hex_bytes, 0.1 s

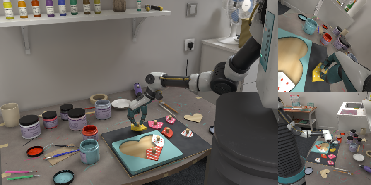R -10 615 1066, 0 100 0, -100 0 -6, 11, tips 14 32 125, 24 57 126, 6 59 125, -10 41 63, -21 40 57. Base. Camera 675, 0 40 92, 100 1 0

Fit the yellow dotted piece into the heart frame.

80C7F87A98007FE847FFF800800800800800800800800800800800800800800800800800800
